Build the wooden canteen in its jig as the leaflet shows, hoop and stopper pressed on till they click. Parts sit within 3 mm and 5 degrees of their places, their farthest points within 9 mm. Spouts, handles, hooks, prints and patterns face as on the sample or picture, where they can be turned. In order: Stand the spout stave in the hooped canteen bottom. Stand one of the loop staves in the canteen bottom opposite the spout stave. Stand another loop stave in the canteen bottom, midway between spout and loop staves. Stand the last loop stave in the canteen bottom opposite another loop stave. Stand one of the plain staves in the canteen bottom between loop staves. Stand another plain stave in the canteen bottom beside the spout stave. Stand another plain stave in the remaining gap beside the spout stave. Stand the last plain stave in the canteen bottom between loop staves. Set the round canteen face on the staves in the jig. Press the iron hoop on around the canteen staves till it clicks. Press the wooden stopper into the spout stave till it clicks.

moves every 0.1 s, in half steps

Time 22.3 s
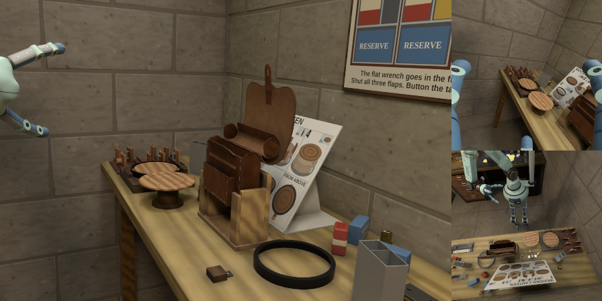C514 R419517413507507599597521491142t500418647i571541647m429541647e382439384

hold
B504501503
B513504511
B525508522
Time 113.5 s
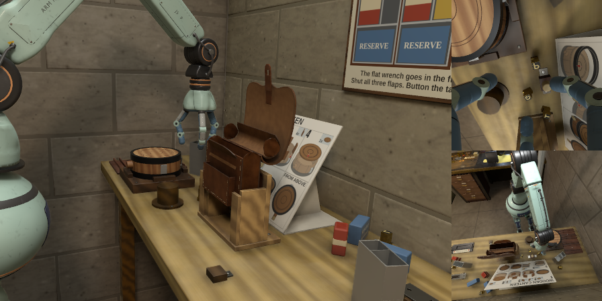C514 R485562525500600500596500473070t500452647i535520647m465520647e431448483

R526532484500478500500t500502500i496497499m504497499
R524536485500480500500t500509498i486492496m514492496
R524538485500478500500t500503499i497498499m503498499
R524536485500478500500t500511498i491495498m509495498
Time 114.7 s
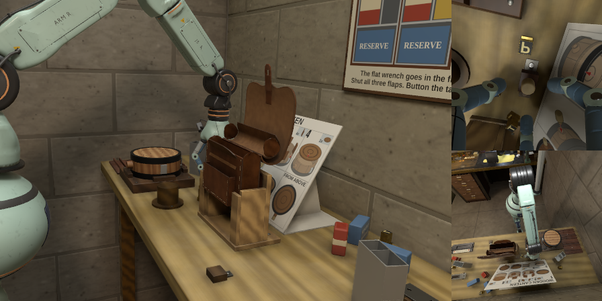C514 R498581518500600500599500513059t500463646i532519646m468519646e444460484

hold
hold
R500502500t500506500i495497500m505497500
R503506499t500512500i490494500m510494500
R504512497t500512500i490494500m510494500
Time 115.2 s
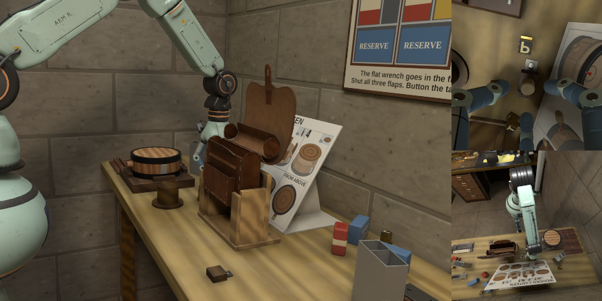C514 R498582518500600500599500513044t500471647i527515647m474515647e444460484

R504516497t500502499i496498499m504498499
R504520497t500509497i487493495m513493495
R504524497502500501500t500503499i496498499m504498499
R503526499t500510497i489494496m511494496
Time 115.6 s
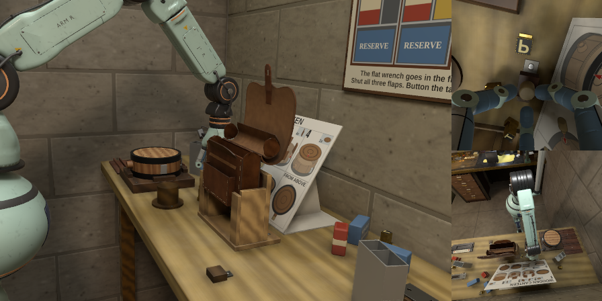C514 R499586517499600500599501512026t500478645i518510644m483510644e446463485

R502524501t500498502i503502503m497502503
R500518500t500502500i496498499m504498499
R500510500t500504499i495497498m505497498
R500506500t500508497i491495496m509494496
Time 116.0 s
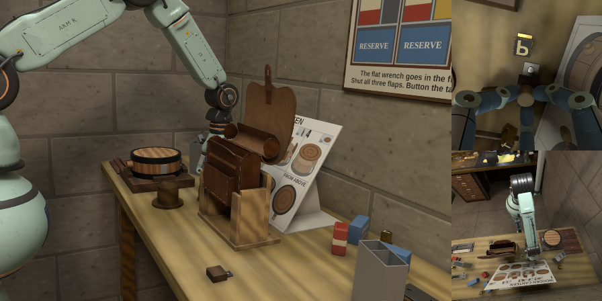C514 R499590517499600500599501512019t500481644i514508644m485509644e448465486

R500504500t500507498i492495497m508495497
Rt500507498i491495496m509495496
Rt500508497i490494495m510494495
Ri489494494m511494494
Rt500509496i488493494m512493494
Rt500510495i488493493m513493493
Rt500511495i487492492m514492492
Ri486491492m515492492
Rt500512494i485491491m516491491
R500494500t500513493i484490490m517491490
R499482502
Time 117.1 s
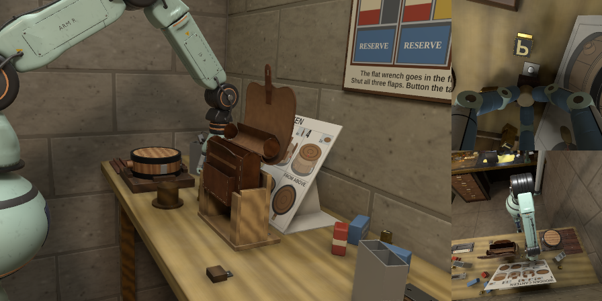C514 R499589517499600500599501512017t500482644i514508644m487508644e448465486

R499458502t500515493i482490489m518490489
R500432500i481489488m519489488
R496412498t500516492i480488487m520488487
R486406497496496503500
